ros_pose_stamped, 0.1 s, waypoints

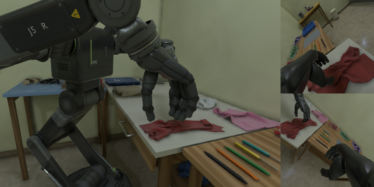R 488 -357 1013, 0 0 -100, 70 71 0, 40, tips 15 20 124, 21 74 125, 4 74 126, -13 75 122, -28 77 109. L 468 10 888, 0 -1 -100, -66 75 0, 50, tips 15 -14 125, 21 -79 126, 4 -79 125, -13 -80 122, -27 -82 110. Base. Camera 553 -667 1139, -34 90 -26, 93 36 4
right_pose: {position: {x: 0.4883, y: -0.3572, z: 1.0129}, orientation: {x: -0.381, y: -0.925, z: -0.001, w: 0.000}}
right_gripper: {position: 0.0396}
right_thumb: {thumb_x: 0.0151, thumb_y: 0.0196, thumb_z: 0.1244}
right_index: {index_x: 0.0210, index_y: 0.0741, index_z: 0.1254}
right_middle: {middle_x: 0.0037, middle_y: 0.0743, middle_z: 0.1256}
right_ring: {ring_x: -0.0126, ring_y: 0.0751, ring_z: 0.1218}
right_little: {little_x: -0.0279, little_y: 0.0769, little_z: 0.1089}
left_pose: {position: {x: 0.4679, y: 0.0100, z: 0.8878}, orientation: {x: 0.355, y: -0.935, z: 0.002, w: 0.001}}
left_gripper: {position: 0.0501}
left_thumb: {thumb_x: 0.0153, thumb_y: -0.0143, thumb_z: 0.1247}
left_index: {index_x: 0.0207, index_y: -0.0794, index_z: 0.1256}
left_middle: {middle_x: 0.0043, middle_y: -0.0793, middle_z: 0.1250}
left_ring: {ring_x: -0.0127, ring_y: -0.0795, ring_z: 0.1218}
left_little: {little_x: -0.0275, little_y: -0.0818, little_z: 0.1096}
base: {forward: 0.0000, left: 0.0000, turn_left: 0.000}

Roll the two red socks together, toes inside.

right_pose: {position: {x: 0.4888, y: -0.3572, z: 1.0123}, orientation: {x: -0.383, y: -0.924, z: 0.001, w: -0.002}}
right_gripper: {position: 0.0397}
right_thumb: {thumb_x: 0.0154, thumb_y: 0.0196, thumb_z: 0.1250}
right_index: {index_x: 0.0210, index_y: 0.0746, index_z: 0.1250}
right_middle: {middle_x: 0.0045, middle_y: 0.0751, middle_z: 0.1253}
right_ring: {ring_x: -0.0124, ring_y: 0.0751, ring_z: 0.1214}
left_pose: {position: {x: 0.4960, y: 0.0371, z: 0.9071}, orientation: {x: 0.450, y: -0.893, z: 0.000, w: -0.002}}
left_gripper: {position: 0.0500}
left_thumb: {thumb_x: 0.0152, thumb_y: -0.0131, thumb_z: 0.1244}
left_index: {index_x: 0.0207, index_y: -0.0800, index_z: 0.1257}
left_middle: {middle_x: 0.0043, middle_y: -0.0785, middle_z: 0.1250}
left_ring: {ring_x: -0.0126, ring_y: -0.0797, ring_z: 0.1215}
left_little: {little_x: -0.0275, little_y: -0.0820, little_z: 0.1096}
base: {forward: 0.0002, left: -0.0002, turn_left: -0.001}
